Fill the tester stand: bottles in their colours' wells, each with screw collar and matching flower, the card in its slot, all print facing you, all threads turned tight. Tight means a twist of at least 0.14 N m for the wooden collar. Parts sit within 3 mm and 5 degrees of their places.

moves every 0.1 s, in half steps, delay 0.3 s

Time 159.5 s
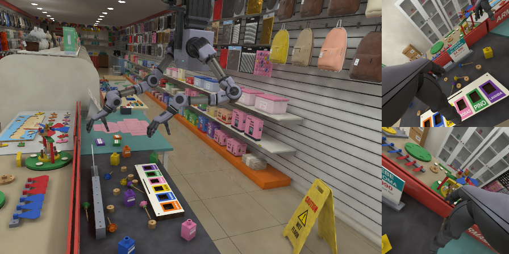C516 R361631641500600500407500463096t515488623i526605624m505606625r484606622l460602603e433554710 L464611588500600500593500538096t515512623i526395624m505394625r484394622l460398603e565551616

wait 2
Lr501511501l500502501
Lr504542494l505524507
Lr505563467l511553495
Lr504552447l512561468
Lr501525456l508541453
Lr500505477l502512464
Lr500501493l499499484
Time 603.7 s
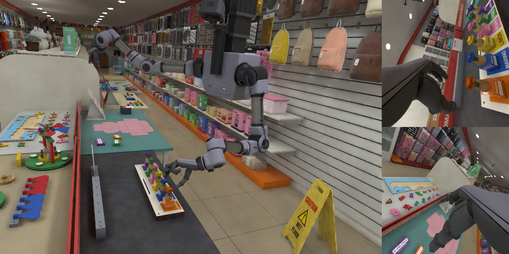C516 R338531697493598520430481569096t515488623i526605624m505606625r484606622l460602603e432526681 L489637505445576466578533447057t515487624i524417625m505414625r489460566l473463560e596604559

Lt500498500m500505500
hold
Li500502500m500503500r500500499l500500499
L500500500t499500500i500501500m500501500r500500501l500499500 B500499499
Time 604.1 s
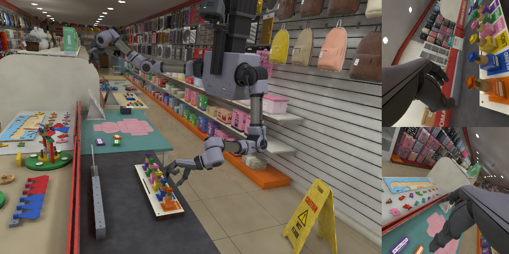C516 R339531697493598520430481569096t515488623i526605624m505606625r484606622l460602603e432526681 L489637504448578467580532450041t515481624i523426626m505425625r489460566l473463560e593605558

Lt500499500i500502500m500501500r500501500 B502494492
Li500499500m500499500r500500501l500500501 B504484479
Li500499500m500499500 B505472464
Li500499500m500499500 B506462452
B508453441
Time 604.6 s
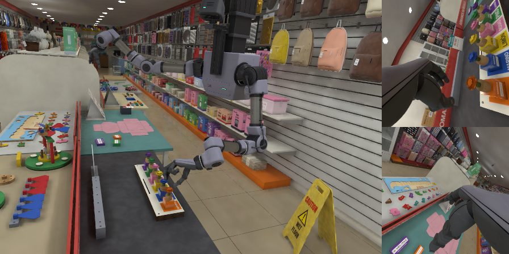C516 R339531699494598520430481569096t515488623i526605624m505606625r484606622l460602603e432526682 L488637504447578467580532449037t515479624i523428625m505428625r489460566l473462559e592605558

Lm500501500 B509447432
B508443428
B508443427
B508443428
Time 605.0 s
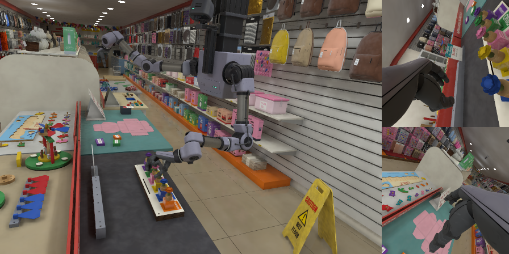C516 R339531739496598520441481578096t515488623i526605624m505606625r484606622l460602603e430526710 L460637526443578474572532439037t515479624i523427625m505427625r489460566l473462560e572605565

B508449434
B507456443
B506464453
B505474466
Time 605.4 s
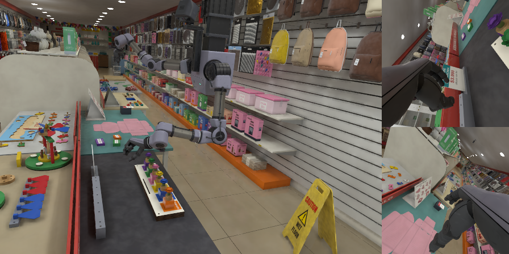C516 R352531803501598521459481589096t515488623i526605624m505606625r484606622l460602603e434526755 L423637569439578488557533425036t515479624i523427625m505428625r489460566l473462560e541605582

B503485480
hold
hold
hold
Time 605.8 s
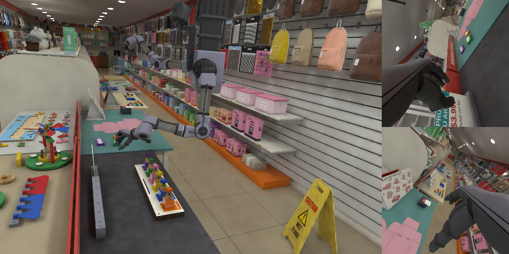C516 R368530843503598520473481594096t515488623i526605624m505606625r484606622l460602603e442526783 L404637601438578497546532417036t515478624i523427625m505428625r489460566l473462560e523605597

hold
hold
hold
L489496495503488495500
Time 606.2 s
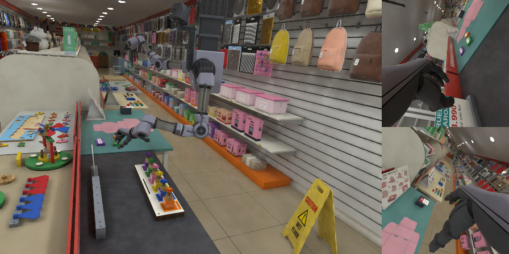C516 R370531845504598520474481595096t515488623i526605624m505606625r484606622l460602603e443526785 L404637603438578497544532416036t515479624i523427625m505428625r489460566l473462560e521605598

L476494490509474488500
L453488480518452478500
L437484470524434471500
L422480464528418464500
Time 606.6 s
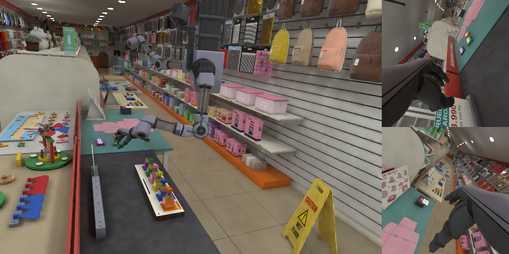C516 R370531845504598520474481595096t515488623i526605624m505606625r484606622l460602603e443526785 L403637603439579496548533418036t515479624i523427625m505428625r489460566l473462560e521605599

L419478461529412460500
L417476461529412460500
L418480459528414462500
L427486461523422465500
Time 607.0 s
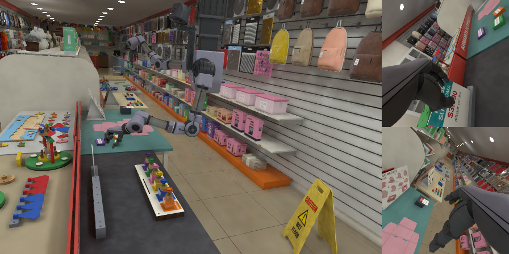C516 R370531846504598521474481595096t515488623i526605624m505606625r484606622l460602603e443526785 L391635597462592488584529454036t515479624i523427625m505428625r489460566l473462560e506605610

L444494469518436471500
L464504479511458482500
L480510489506478491500
L497510497
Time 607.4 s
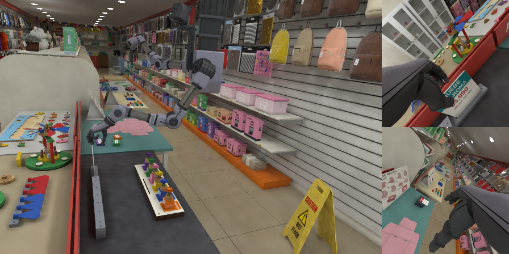C516 R369531846504598521474481595096t515488623i526605624m505606625r484606622l460602603e443526785 L375631588496600496598505517036t515478624i523427625m505428625r489460566l473462560e478595615

L500506498
hold
hold
hold
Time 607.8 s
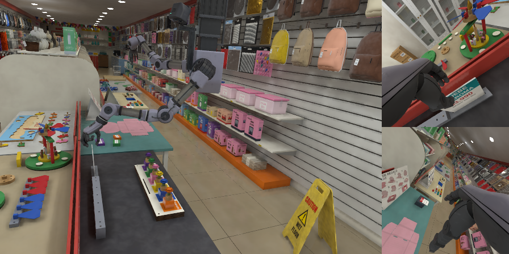C516 R370531846504598520474481595096t515488623i526605624m505606625r484606622l460602603e443526785 L371633586505600502593495537036t515478624i523427625m505428625r489460566l473462560e469589615

L500502500
L500504500t500499500i500502500m500501500
L500514500t500496500i499505500m500505500
L500526498i499505500
L501542496500498498500t500496500i499506500m500505500
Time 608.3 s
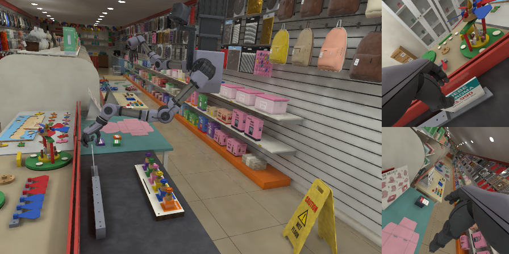C516 R370531846504598520474481595096t515488623i526605624m505606625r484606622l460602603e443526785 L371633586505600502593495537036t515478624i523427625m505428625r489460566l473462560e469589615

L500548498t500496500i499506500m500505500
L500540500i499506500m500505500
L500524500t500496500i499506500m500505500
Lt500496500i499506500m500505500
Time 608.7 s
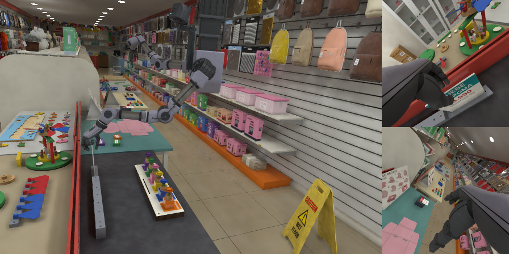C516 R370531846504598520474481595096t515488623i526605624m505606625r484606622l460602603e443526785 L371640585506600502593494538026t515474624i522434626m505433625r489460566l473462560e469589614

Lt500496500i499506500m500505500
L500500500t500496500i499506500m500505500
Lt500496500i499507499m500505500
Lt500496500m500505500
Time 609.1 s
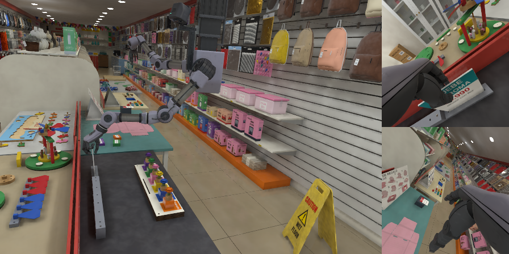C516 R370531846504598520474481595096t515488623i526605624m505606625r484606622l460602603e443526785 L371644585505600502592494538015t515470624i521441626m505440625r489460566l473462560e469589614

Lt500496500m500505500
Lt500496500m500505500
Lt500494498i500503499m500502498r500500499l500500499
Lt502482493i499510496m500507495r500500497l500500498
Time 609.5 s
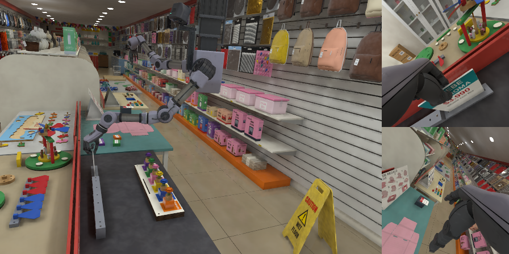C516 R370531846504598520474481595096t515488623i526605624m505606625r484606622l460602603e443526785 L371645585505600502592494538004t515466624i521448625m505446625r489460566l473462560e469589614

Lt503470486i499516493m500512492l500500497
Lt504469484i499517491m500514491r500500497
Li498518491m500515492r500500497l500500497
Lt505470485r500500497
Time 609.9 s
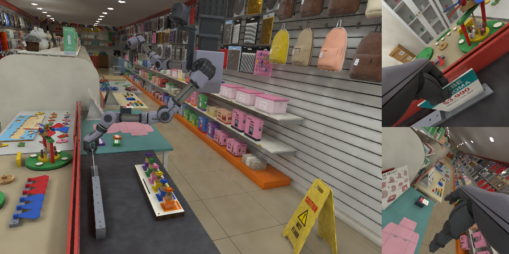C516 R370531846504598520474481595096t515488623i526605624m505606625r484606622l460602603e443526785 L371645585505600502592494538000t515463624i521449625m505448624r489460565l473462559e469589614

Lr500500497l500500498
L500500498i498519491r500500497l500500498
hold
L500498498r500499497l500499498
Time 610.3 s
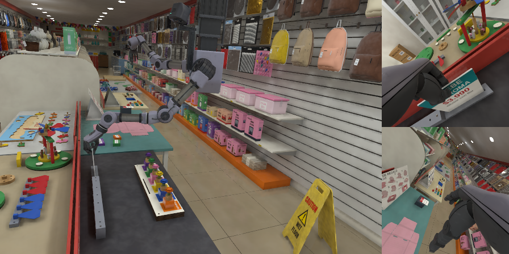C516 R370531846504598520474481595096t515488623i526605624m505606625r484606622l460602603e443526785 L371645585505600502592494538000t515462623i521449625m505449624r489460561l473462555e469589614

hold
hold
Lr500499499l500499498
L500496500
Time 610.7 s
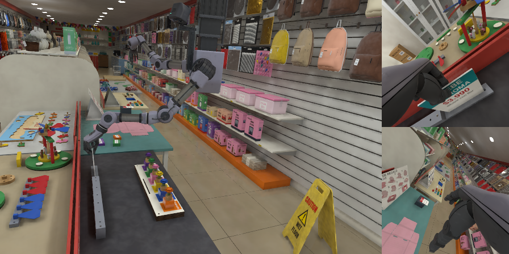C516 R370531846504598520474481595096t515488623i526605624m505606625r484606622l460602603e443526785 L371644585505600502593494538000t515462623i521449625m505449624r488459558l473462553e469589614

L500486500
L504468499
L514448495
L532440487498500500500
L557446479498500501500
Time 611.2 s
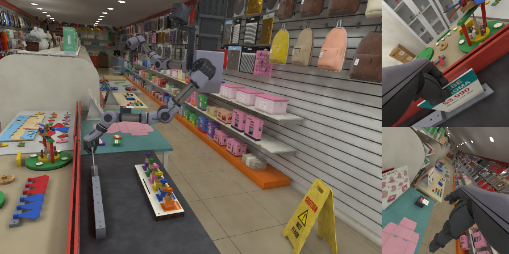C516 R370531846504598520474481595096t515488623i526605624m505606625r484606622l460602603e443526785 L371643585505600502592494538000t515462623i521449625m505449624r488458556l472461551e469589614

L583464471499500504500
L604482464
L613496460500502502500
L615502461499502504500
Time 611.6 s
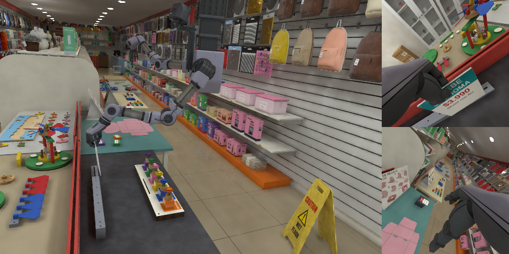C516 R369531846504598520474481595096t515488623i526605624m505606625r484606622l460602603e443526785 L378632582504600501593496538000t515462623i521449625m505449624r488458556l472461551e475593613

L619504460499500504500m500513493r500499499l500499500
L620504458499500504500
L618502456499500504500
L616502457499500504500
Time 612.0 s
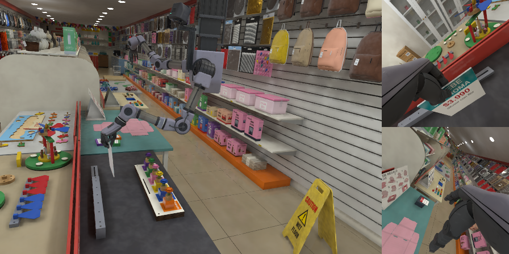C516 R370531846504598520474481595096t515488623i526605624m505606625r484606622l460602603e443526785 L401629574501600500593499537000t515462623i521449625m505449624r488458556l472461551e499603604

L616502459499500504500
L615502461499500504500
L604504464499500504500
L584510470499500504500
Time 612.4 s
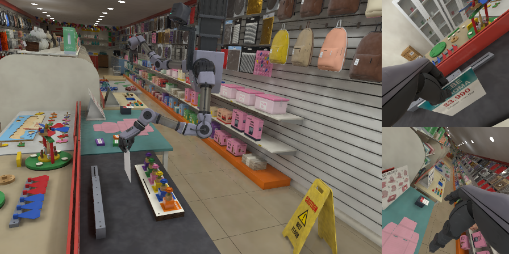C516 R370531846504598520474482595096t515488623i526605624m505606625r484606622l460602603e443526785 L427630565497600499593503537000t515462623i521449625m505449625r488457555l472460551e530600585

L561514480
L533516492
L513514497
L502510499
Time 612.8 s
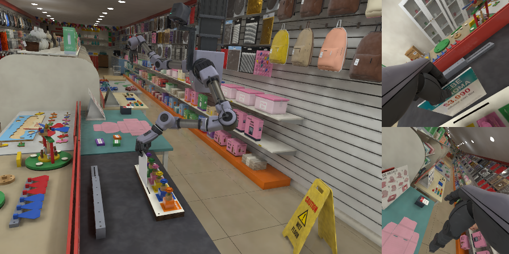C516 R370531846504598520474482595096t515488623i526605624m505606625r484606622l460602603e443526785 L448631557494600497593507537000t515462623i521449625m505449625r488457555l472460551e555574560

hold
hold
L500500500
Lt505470485i498520490
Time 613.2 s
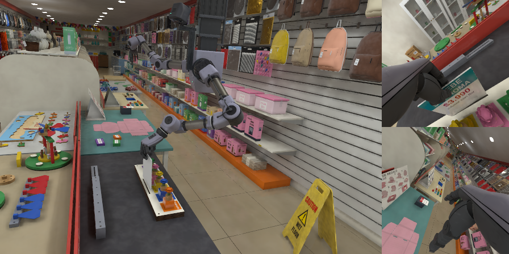C516 R370531846504598520474481595096t515488623i526605624m505606625r484606622l460602603e443526785 L453634556494600497593507537000t515462623i521449625m505449625r488457555l472460551e558568557

hold
L500500502498502500500
L499504506494504500500
L500506510490506500500
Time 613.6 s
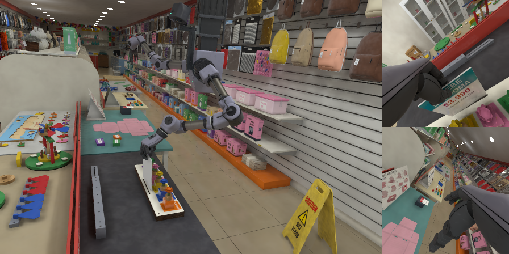C516 R370531846504598520474481595096t515488623i526605624m505606625r484606622l460602603e443526785 L453634556494600497592507537000t515462623i521449625m505449625r488457555l472460551e558569557

L500508510492504500500
L499508506494502499500
L500508502
L500506500498500500500
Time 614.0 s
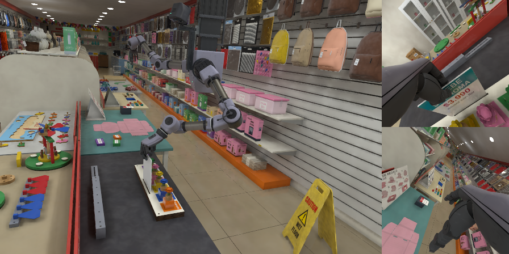C516 R370531846504598520474481595096t515488623i526605624m505606625r484606622l460602603e443526785 L453635557494600493594508534000t515462623i521449625m505449625r488457555l472460551e559573562

hold
L497502497
L493502496
L492500498
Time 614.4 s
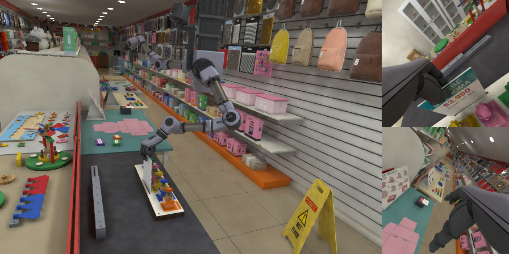C516 R370531846504598520474481595096t515488623i526605624m505606625r484606622l460602603e443526785 L453636558494599490594509534000t515462623i521449625m505449625r488457555l472460551e560578567

L498500500
L503502503
L505504505
L502506509
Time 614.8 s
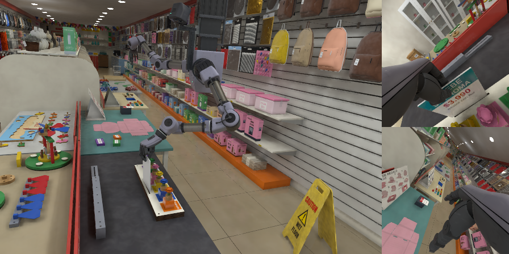C516 R370531846504598520474481595096t515488623i526605624m505606625r484606622l460602603e443526785 L451637557494599490594509534000t515462623i521449625m505449625r488457555l472460551e559579567

L501508504502500500500
L500508498504500501500
L502508492506500501500
L502508492505500503500
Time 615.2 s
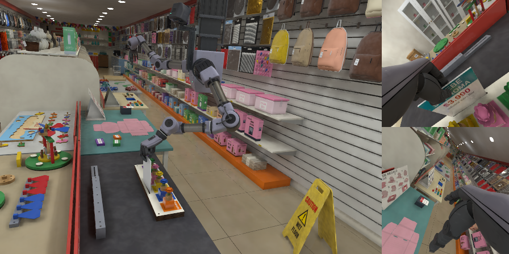C516 R370531846504598520474481595096t515488623i526605624m505606625r484606622l460602603e443526785 L452638559494599490594509534000t515462623i521449625m505449625r488457555l472460551e559581569

L504508493503500503500
L504508493504500501500
L504508493504500501500
L501510496504500501500
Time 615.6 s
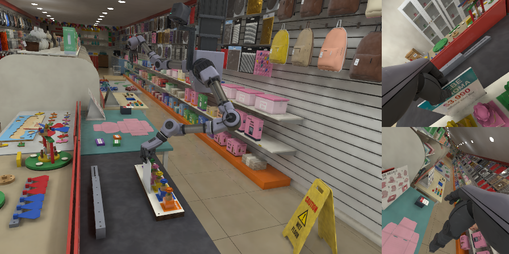C516 R370531846504598520474481595096t515488623i526605624m505606625r484606622l460602603e443526785 L453640557493600494594509534000t515462623i521449625m505449625r488457555l472460551e560579568

L500512500
L500510500i498521489m500512493
hold
hold
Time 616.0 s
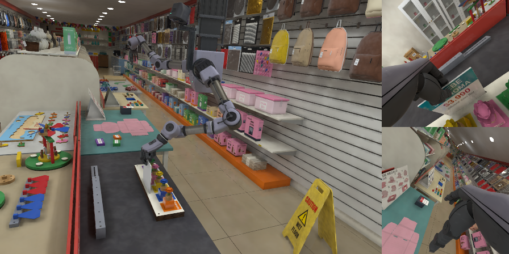C516 R370531846504598520474481595096t515488623i526605624m505606625r484606622l460602603e443526785 L453642556492600497594509534000t515462623i521449625m505449625r488457555l472460551e560577566

Lt504477490i499516492m500509495
Lt501492498i500506498m500503499
Lt500501500i500499500m500499500
hold
Li500499500
Lt500500499i500499500m500499500
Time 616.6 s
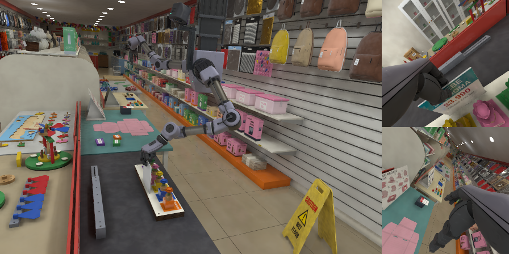C516 R370531846504598520474481595096t515488623i526605624m505606625r484606622l460602603e443526785 L453642556492600497594509534000t515463624i521449625m505449625r488457555l472460551e560578567

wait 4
Lt500502500i500498499m500498499
hold
Lm500498500
Lt500500501i500496501m500497501r500502504l500501503
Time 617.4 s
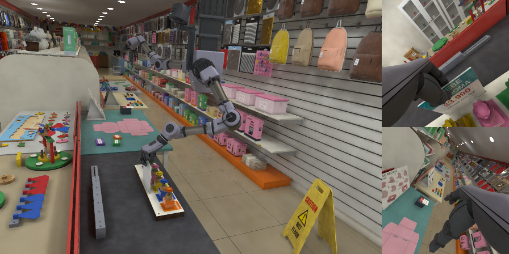C516 R370531846504598520474481595096t515488623i526605624m505606625r484606622l460602603e443526785 L453643556492600497594509534003t515465623i521446626m505447625r488457555l472460551e560578567

Lt500499501m500497501r500501505l500501504
Lt500498501r500501505l500501504
Li500499500r500501506l500501505
Lm500499500r500501505
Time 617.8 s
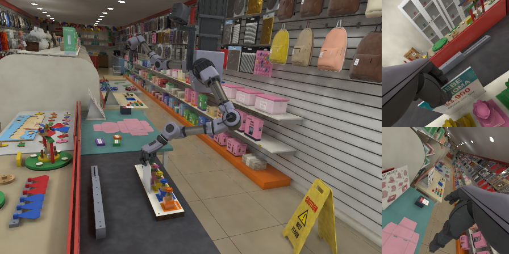C516 R370531846504598520474481595096t515488623i526605624m505606625r484606622l460602603e443526785 L453643556492600497594509534008t515467623i521444625m505444625r488457556l472460552e560578567

Lr500501504l500501503
Lr500501502l500501502
hold
Lr500500501
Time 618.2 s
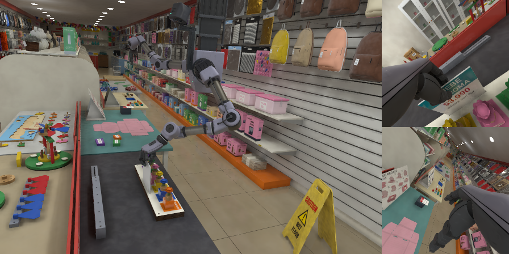C516 R370531846504598520474481595096t515488623i526605624m505606625r484606622l460602603e443526785 L453643556492600497594509534008t515465624i521442625m505442625r489459564l473462558e560578567

Lt500503500i500497500m500497500
Lt500507500i501493500m500493500
Lt500508500i501492500m500492500
hold
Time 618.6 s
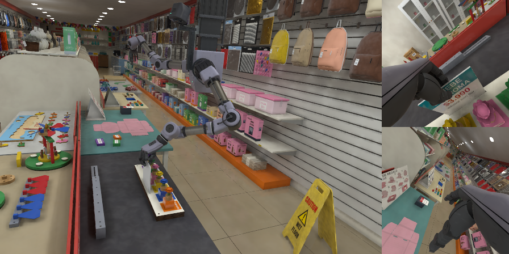C516 R370531846504598520474481595096t515488623i526605624m505606625r484606622l460602603e443526785 L453643556492600497594509534008t515465624i521442625m505442625r489460566l473463559e560578567

hold
hold
hold
hold
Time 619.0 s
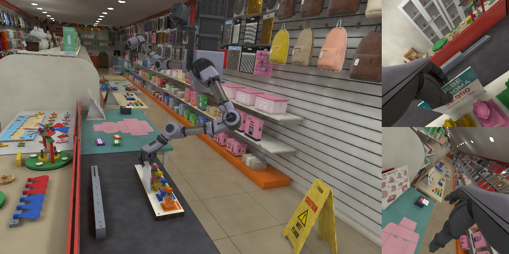C516 R370531846504598520474481595096t515488623i526605624m505606625r484606622l460602603e443526785 L453643556492600497594509534023t515472624i522434625m505434625r489460566l473463559e560578567

L500490500t500503500i500497500m500497500
L500480500t500507500i501494500m500494500
L497464497t500510500i501491500m500491500
L491452496t500511500i501489500m500489500
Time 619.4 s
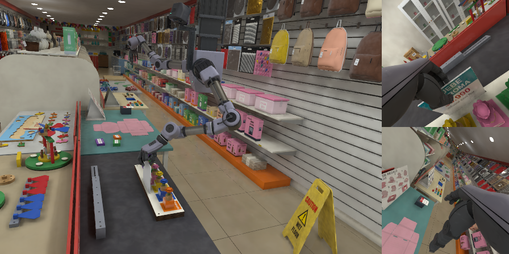C516 R370531846504598520474481595096t515488623i526605624m505606625r484606622l460602603e443526785 L453643556492600497594509534025t515473624i522433625m505433625r489460566l473463559e560578567

L475444492t500512500i501489500m500489500
L464448487t500509500i501491500m500491500
L460456486
L468468488i500498500
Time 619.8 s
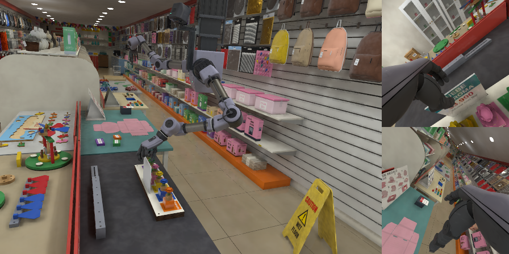C516 R370531846504598520474481595096t515488623i526605624m505606625r484606622l460602603e443526785 L452635556492600496594509534043t515482624i523424625m505424625r489460566l473463559e559570559

L481484493
L490494498
hold
hold
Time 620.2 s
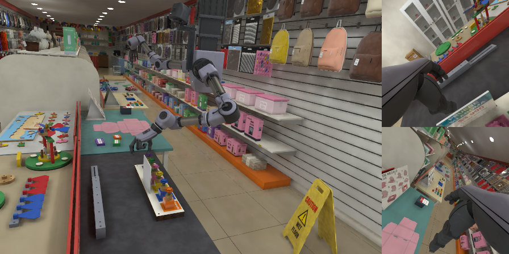C516 R370531846504598520474481595096t515488623i526605624m505606625r484606622l460602603e443526785 L445626553492600497594509534060t515490624i524416625m505416625r489460566l473463559e551563550

hold
R500496500 L502496500e500492498
R500482500e500482500 L500482500e500478498
R500466500e500466500 L500466500e499462498
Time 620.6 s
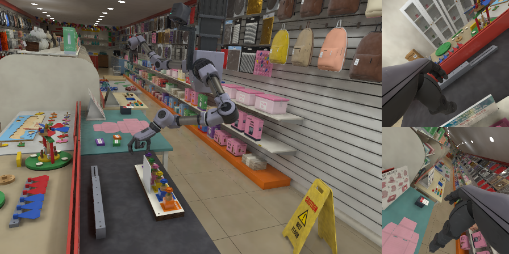C516 R370531846504598520474481595096t515488623i526605624m505606625r484606622l460602603e443526785 L443625553492600497594509534060t515491624i524416625m505416625r489460566l473463559e551564550

R498452500e498454500 L500452500e497442489
R500448500e499450498 L500448500e493428480
R500454500e498456500 L500454498e496444491
R500460500e500460500 L500460500e500456498
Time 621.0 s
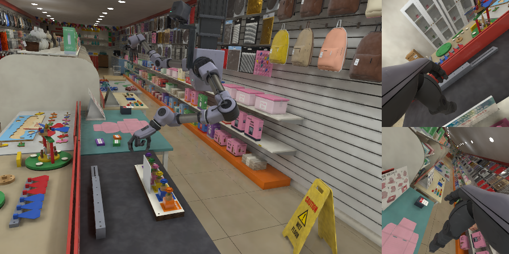C516 R370527846504598520474481595096t515488623i526605624m505606625r484606622l460602603e443522785 L443621553492600497594509534060t515491624i524416625m505416625r489460566l473463559e550559550

R500464500e500464500 L500464502e501466504
R500474500e503472503 L500474500e507494520
Le509508523
hold
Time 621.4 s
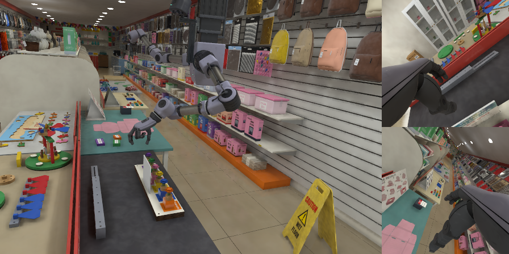C516 R370517846504598520474481595096t515488623i526605624m505606625r484606622l460602603e442512785 L444611553492600497594509534060t515491624i524416625m505416625r489460566l473463559e550547547

hold
hold
hold
hold
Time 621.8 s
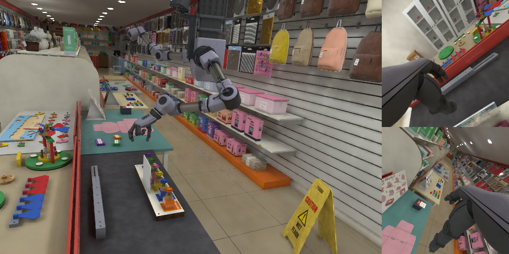C516 R370513846504598521474481595096t515488623i526605624m505606625r484606622l460602603e443509786 L444608553492600497594509534060t515491624i524416625m505416625r489460566l473463559e551547551

hold
hold
hold
hold
